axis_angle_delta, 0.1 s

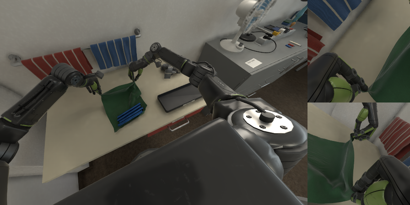R 582 -128 863, -2 31 -95, 15 94 31, 0, tips 13 38 125, 18 51 126, 5 51 127, -12 47 121, -28 49 110. L 555 94 878, -13 4 -99, -95 26 14, 0, tips 11 -54 120, 21 -47 124, 4 -61 124, -13 -50 122, -28 -53 110. Base. Head -26 57. Camera 95 -31 1347, 48 -23 -85, -44 -90 0

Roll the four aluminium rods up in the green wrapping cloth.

right position: -0.4 -0.1 0.3; rotation: -0.20 -0.97 -0.11 0.3; thumb: 0.4 2.5 -1.0; index: 0.1 -1.5 -0.6; middle: 0.0 -0.9 -0.4; ring: 0.0 0.0 0.0; little: 0.0 0.0 0.0
left position: -0.4 0.1 0.3; rotation: 0.27 -0.96 -0.05 0.2; thumb: 0.6 -1.0 -0.5; index: -0.2 0.9 -0.4; middle: 0.0 0.4 -0.1; ring: 0.0 0.0 0.0; little: 0.0 0.0 0.0
base: 0.0 0.0 0.0
